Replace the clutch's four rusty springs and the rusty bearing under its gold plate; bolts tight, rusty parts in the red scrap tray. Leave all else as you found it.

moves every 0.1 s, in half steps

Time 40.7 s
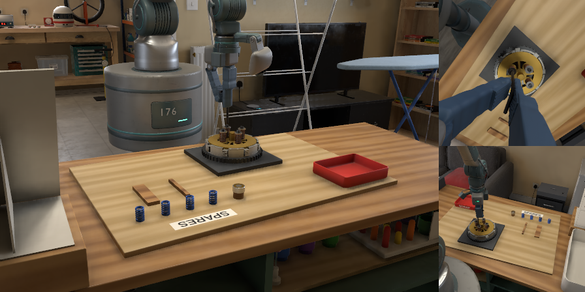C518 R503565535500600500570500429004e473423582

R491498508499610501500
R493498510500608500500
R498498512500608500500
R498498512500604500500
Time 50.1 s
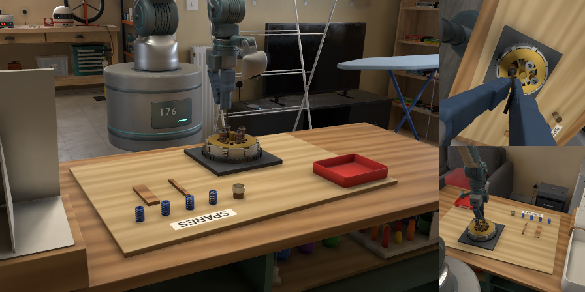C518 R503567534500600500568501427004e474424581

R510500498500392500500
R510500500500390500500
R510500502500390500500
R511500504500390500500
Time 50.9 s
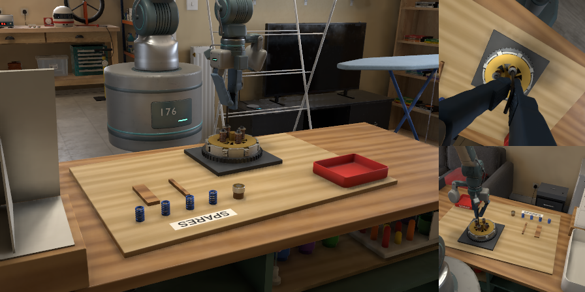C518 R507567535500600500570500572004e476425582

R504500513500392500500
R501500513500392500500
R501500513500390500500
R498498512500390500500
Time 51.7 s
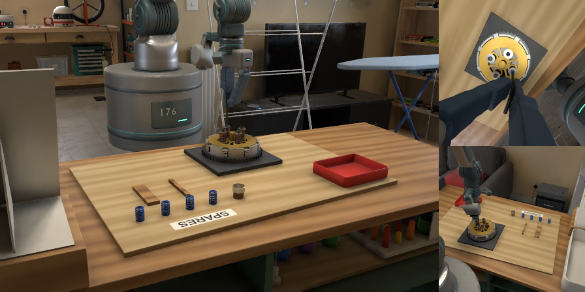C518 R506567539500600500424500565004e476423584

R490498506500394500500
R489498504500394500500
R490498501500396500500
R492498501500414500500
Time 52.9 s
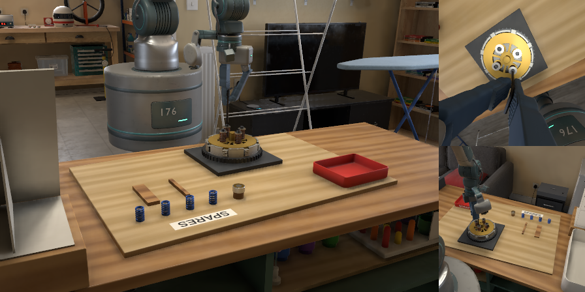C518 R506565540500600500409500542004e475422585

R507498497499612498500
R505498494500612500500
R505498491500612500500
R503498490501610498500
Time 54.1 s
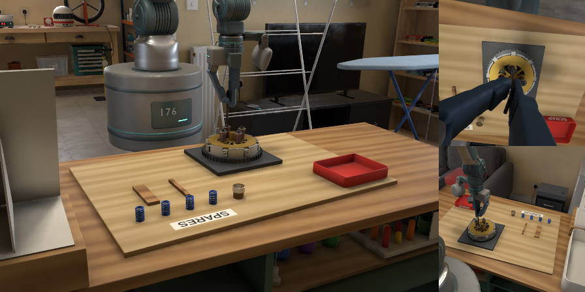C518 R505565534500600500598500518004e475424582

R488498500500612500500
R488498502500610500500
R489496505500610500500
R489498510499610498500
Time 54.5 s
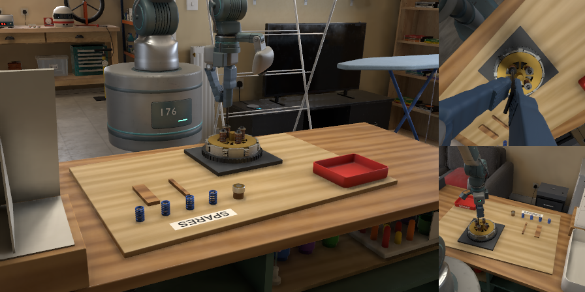C518 R503565534500600501579500439004e473423582

R490498510499610498500
R492498512500612500500
R496496511500610500500
R497498510499590502500
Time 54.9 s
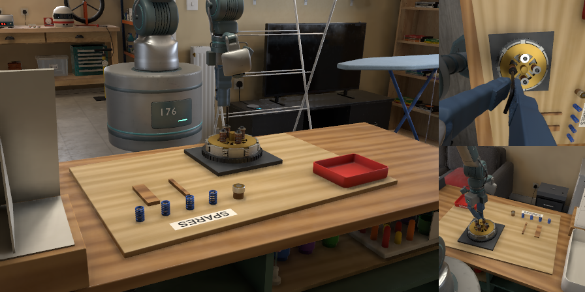C518 R502565536500600500507500400004e473422583

R497498508500564500500
R498498506500534500500
hold
R498498502500502500500
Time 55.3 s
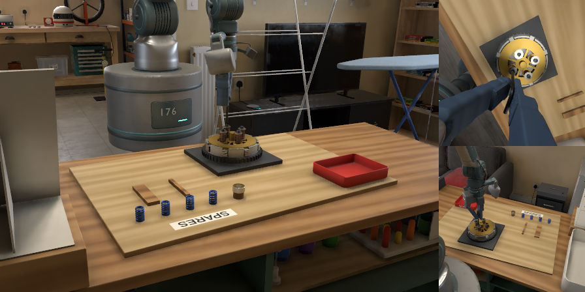C518 R502565537500600500477500403004e473422584

hold
hold
R499500502
R498502500
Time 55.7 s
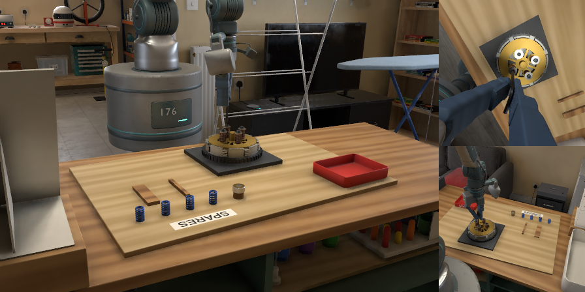C518 R501565537500600500477500403004e473422584

R500506500
R500510500
hold
R499500502
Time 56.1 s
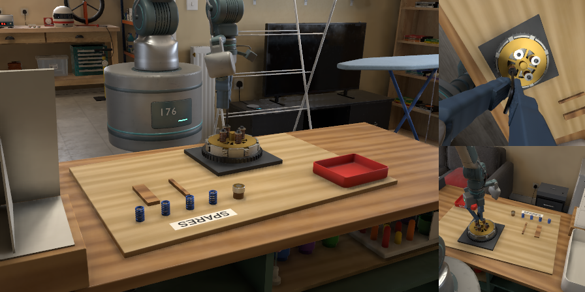C518 R502567537500600500477500403004e473423582

hold
hold
R500500500500472500500
R499500496500442500500
R501500494500418500500
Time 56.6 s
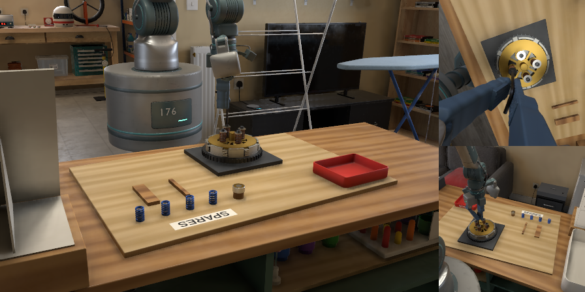C518 R502567536500600500497500400004e473423582

R502500492500400500500
R505500493500394500500
R506500494500394500500
R508500495500392500500
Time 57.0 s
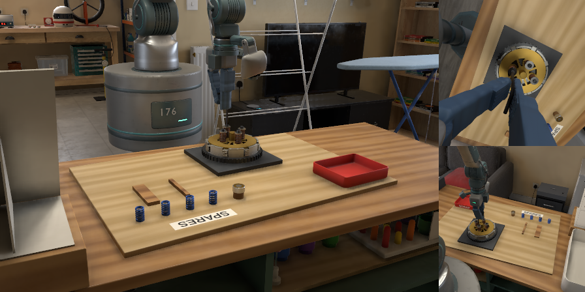C518 R503567534500600501567501426004e474424581

R508500497500390500500
R510500500499390498500
R512500501500390500500
R511500504500392500500
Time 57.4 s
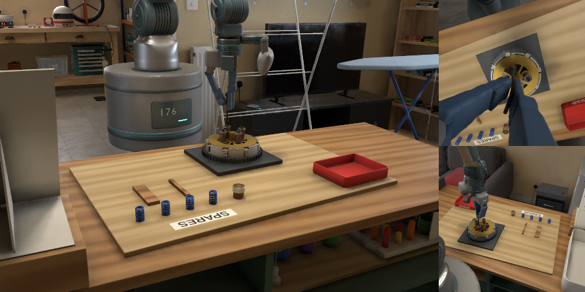C518 R505567534499600500600501498004e475425581

R510500506500392500500
R509500508500390498500
R507500509500390500500
R505500511500390500500
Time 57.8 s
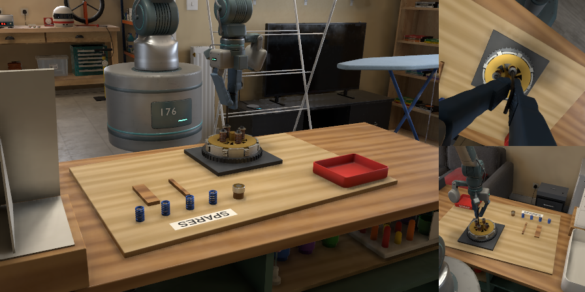C518 R507567535500600500570500572004e476425582

R504498513500390500500
R501498513500392500500
R500498513500392500500
R498498512502392500500
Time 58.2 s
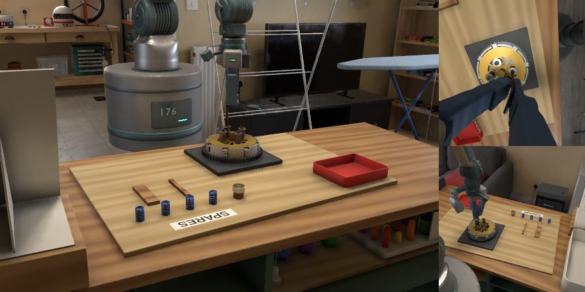C518 R507567537500600499495501600004e476424583

R495498512502394500500
R493498511500394500500
R491498509500394500500
R489498507500392500500
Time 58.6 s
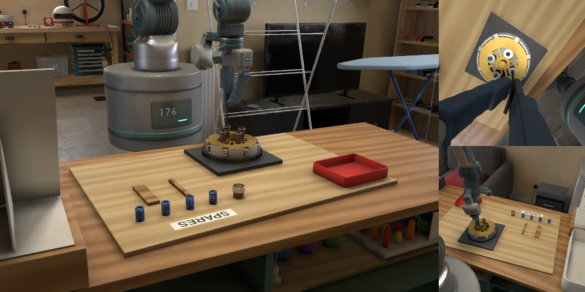C518 R506567539500600500424500566004e475423584

R490498506500392500500
R489498504498392501500
R488498502499396503500
R490498501500414502500
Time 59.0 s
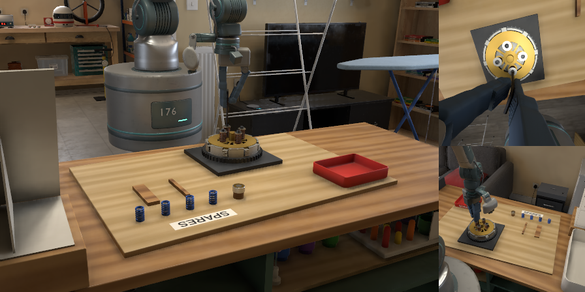C518 R504567540500600500400500491004e474423584

R494496499500440500500
R498490501500476500500
R501486503500510500500
R505488504500554500500
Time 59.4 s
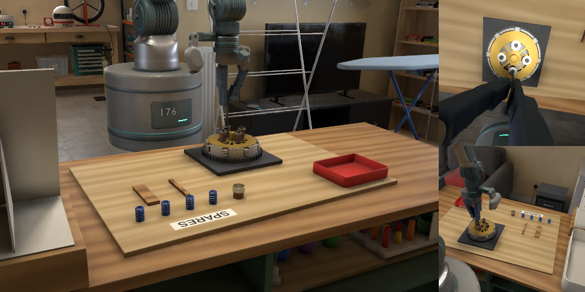C518 R503565539500600500405500470004e473422585

R507494504500588500500
R510498502500604498500
R510498500500608498500
R510498498500612500500
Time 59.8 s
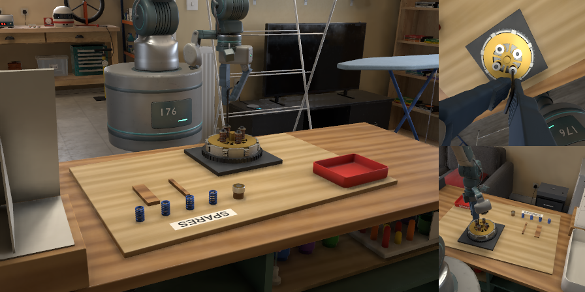C518 R505565540500600500409500541004e474422585

R509498496500612500500
R508498494502612499500
R504498493501612498500
R501496489498610499500
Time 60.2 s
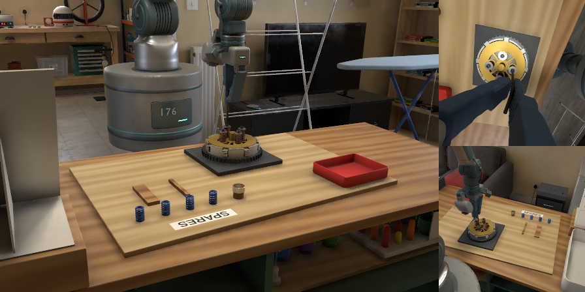C518 R507565538500600501471499596004e475423584

R501496490498610499500
R499498490500610498500
R497498490500610498500
R493498492500610500500
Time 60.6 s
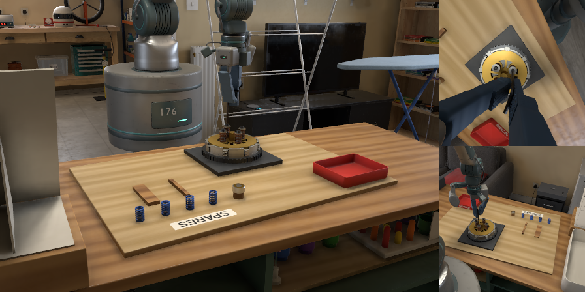C518 R507565535500600500551500586004e475424583

R491498493500612500500
R489498494500612500500
R488498496498612499500
R487498499499612497500
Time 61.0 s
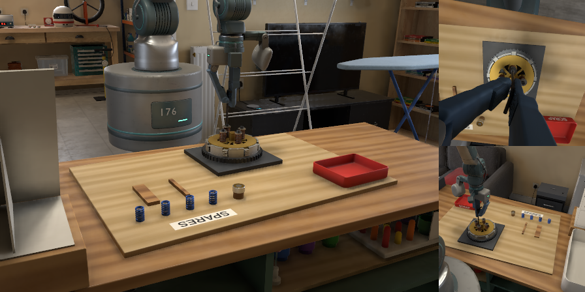C518 R505565534500600500598500518004e475424582

R487496502500612498500
R488496502500610500500
R489498505500610500500
R490498507500610500500
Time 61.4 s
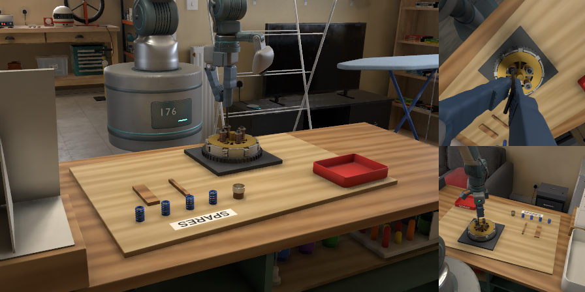C518 R503565534500600500579500439004e473423582

R490498510500610500500
R492498512500612500500
R495498513498610499500
R497496510498590499500
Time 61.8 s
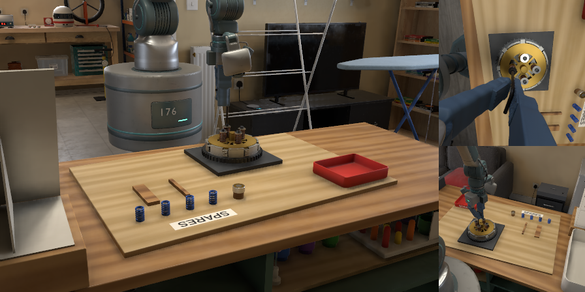C518 R502565536500600500507500400004e472422583

R497498508500564500500
R498498506502534500500
hold
R498498502500502500500
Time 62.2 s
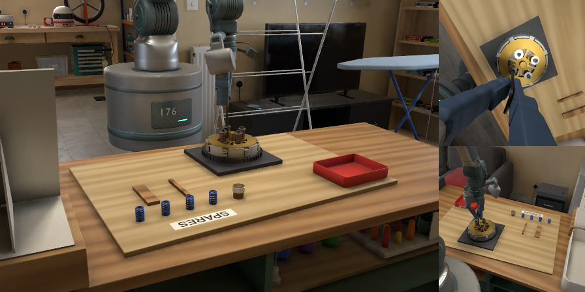C518 R502565537500600501477501403004e472422584

hold
hold
R500500500
R500502500
R499506502
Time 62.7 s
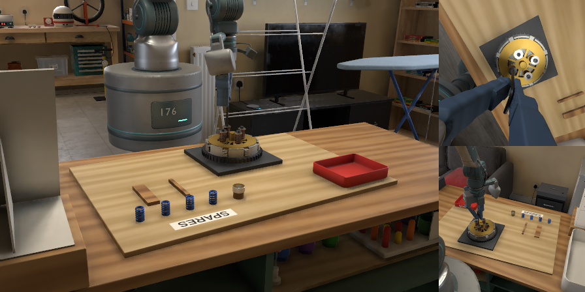C518 R502565537500600500477500403004e473422583

R499508502
R499506502
hold
hold
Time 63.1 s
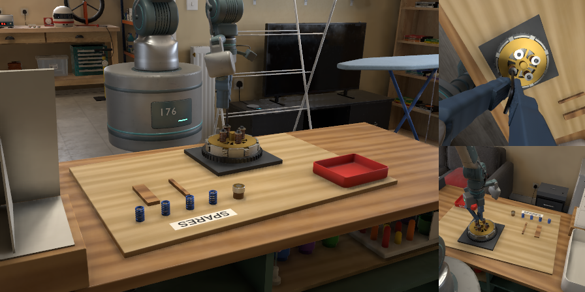C518 R501567537500600500477500403004e473423583

R500500498500474500500
R499500496500442500500
R501500494500418500500
R502500492500402500500
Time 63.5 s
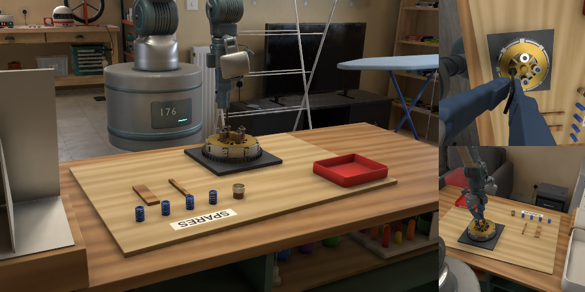C518 R502567536500600500523500403004e473423582

R505500493500394500500
R506500494500392500500
R508500495498392499500
R508500497499390499500
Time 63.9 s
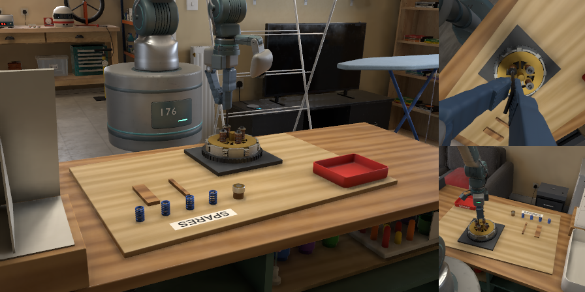C518 R503567534500600500586500450004e474424581

R510500500500390500500
R512500501500390500500
R511500504500390500500
R510500506500392500500
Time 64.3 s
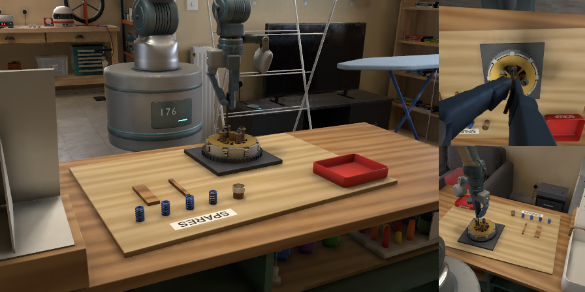C518 R506567534499600500596501529004e475425581

R509498508500392500500
R507498509500392500500
R505498511500394500500
R504498513500394500500
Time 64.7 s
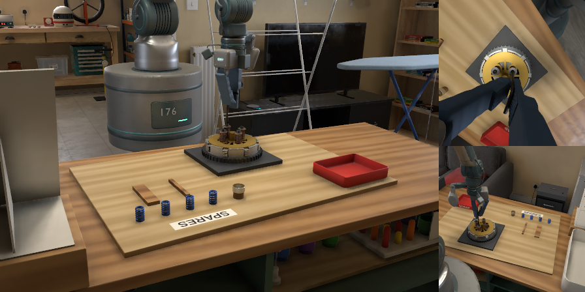C518 R507567536500600499545501589004e476424582

R501498513500392500500
R501498513502392499500
R498498512502392500500
R495498512500392500500
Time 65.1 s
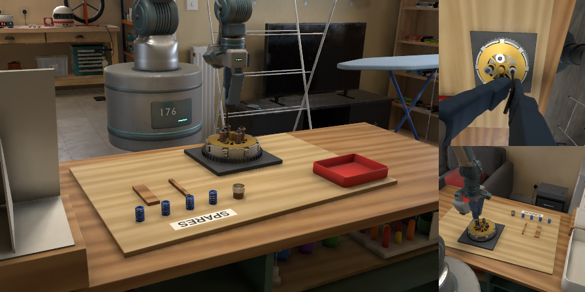C518 R507567538500600500466500594004e476424583

R493498511500392500500
R491498509500392500500
R489498507500394500500
R490498506498394501500
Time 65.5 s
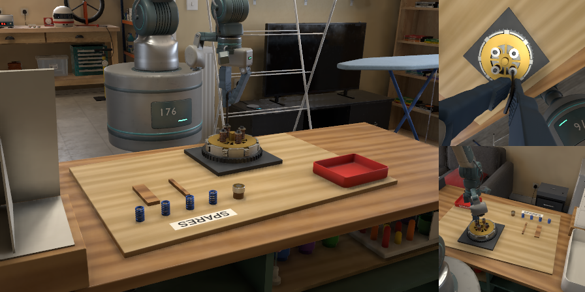C518 R505566540501600500408501540004e475423584

R489498504499394503500
R488498502501396502500
R490498501500414500500
R494496499500440500500
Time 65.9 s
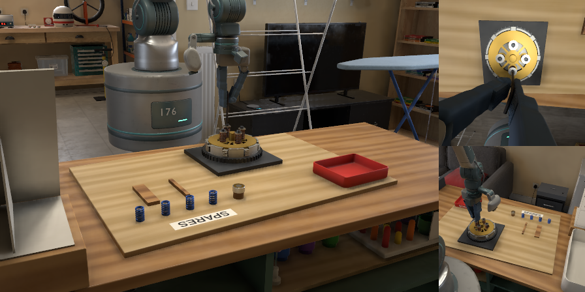C518 R503566539500600500404500472004e474422584

R496490501
R499484502500506500500
R503486503498548499500
R507494504500580500500
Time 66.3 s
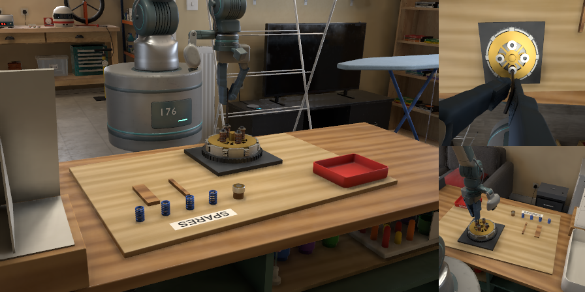C518 R504564540500600500401500489004e473422585

R510498502500596500500
R510498500500600500500
R510498500500602498500
R508498499501604497500
